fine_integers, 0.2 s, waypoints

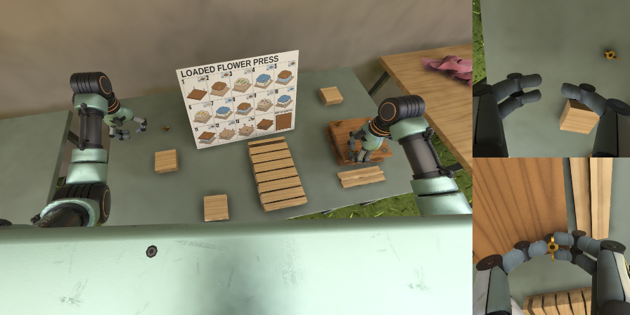R 429 -436 66, 0 0 -100, -100 2 0, 5, tips 0 -13 129, 12 10 130, -12 9 130. L 533 375 74, 0 0 -100, 35 -94 0, 24, tips 0 21 130, 12 -20 131, -12 -20 131. Base. Camera 116 -3 683, 45 -1 -89, -3 -100 0
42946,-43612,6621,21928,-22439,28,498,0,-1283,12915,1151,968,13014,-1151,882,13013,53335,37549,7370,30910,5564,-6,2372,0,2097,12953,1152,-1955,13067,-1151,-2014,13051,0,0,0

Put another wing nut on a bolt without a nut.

42919,-43611,6163,22026,-22337,23,0,0,-827,12692,1151,714,12873,-1151,504,12812,53340,37574,7341,30913,5565,-22,2362,0,2116,12964,1151,-1970,13078,-1152,-1952,13072,5,-9,-2
